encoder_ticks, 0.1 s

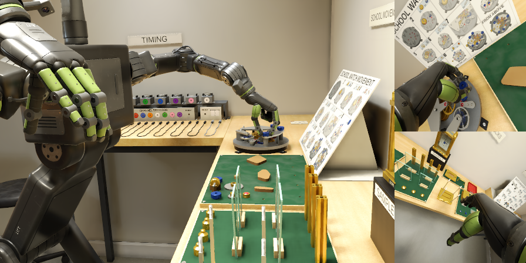R joints -17 79 59 116 86 -97 16, 349 -456 255, 0 0 -100, 100 0 0, 96, tips 15 -12 123, 21 106 124, 4 106 125, -13 107 122, -28 104 102. L joints 112 82 -122 119 56 -58 61, 453 384 65, 0 0 -100, -98 -22 0, 16, tips 25 -31 123, 25 -65 126, 4 -58 124, -10 -41 56, -22 -41 51. Torso joints 430. Base. Camera 684 -835 344, -36 91 -21, 93 35 -5
1855,2946,2719,3363,3028,945,2232,96,15,-12,123,21,106,124,4,106,125,-13,107,122,-28,104,102,3327,2977,663,3399,2683,1387,2743,16,25,-31,123,25,-65,126,4,-58,124,-10,-41,56,-22,-41,51,430,0,0,2048

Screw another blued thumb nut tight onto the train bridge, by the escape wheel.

1855,2946,2719,3363,3028,945,2232,96,15,-12,123,21,106,124,4,106,125,-13,107,122,-28,104,102,3335,2977,673,3401,2698,1374,2736,21,24,-28,123,25,-68,126,5,-61,124,-10,-41,56,-21,-41,51,430,0,0,2048
